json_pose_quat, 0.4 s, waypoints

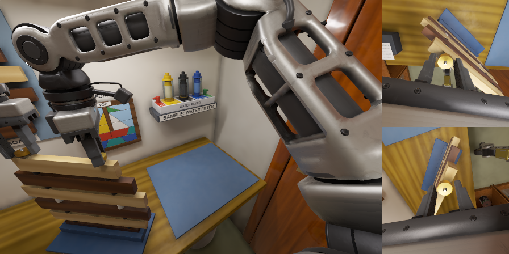R 430 8 378, 0 0 -100, -100 4 0, 35. L 553 167 375, 0 0 -100, -17 -99 0, 34. Base. Head -32 29. Camera 117 -48 580, 74 -47 -48, -53 -85 0
{"right": {"position": [0.430, 0.008, 0.378], "rotation": [0.003, -0.692, 0.722, 0.000], "gripper": 0.035}, "left": {"position": [0.553, 0.167, 0.375], "rotation": [0.001, -0.996, 0.086, 0.000], "gripper": 0.034}, "base": [0.000, 0.000, 0.000], "head": [-0.560, 0.500]}

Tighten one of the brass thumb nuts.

{"right": {"position": [0.430, 0.007, 0.377], "rotation": [-0.002, -0.935, 0.355, 0.001]}, "left": {"rotation": [0.001, -0.936, -0.353, 0.000]}}
